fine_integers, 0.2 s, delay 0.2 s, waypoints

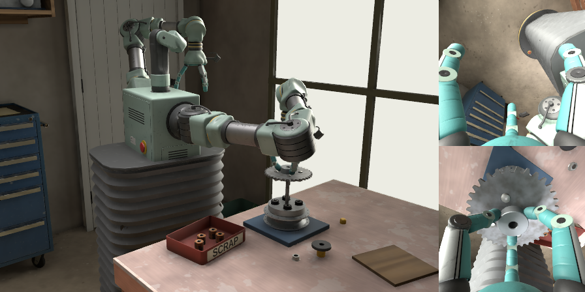R 296 -363 207, -1 -1 -100, -99 -15 1, 41, tips 0 -27 146, 26 14 146, -24 15 146. L 291 248 398, 0 0 -100, 0 -100 0, 142, tips 0 82 147, 71 -41 147, -71 -41 147. Base. Camera -576 -1396 636, 50 83 -26, 86 -51 0
29611,-36335,20679,23650,-20381,0,4057,0,-2686,14561,2616,1379,14614,-2443,1455,14562,29077,24757,39810,-31413,-8,33,14210,0,8201,14657,7110,-4105,14653,-7109,-4103,14653,0,0,0

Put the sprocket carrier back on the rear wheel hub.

29525,-36307,16405,23975,-20418,-61,2563,0,255,12993,-1285,-619,11913,1218,-303,12163,29103,24855,39787,-31426,-9,14,14210,0,8201,14656,7110,-4105,14652,-7109,-4103,14653,66,37,-9
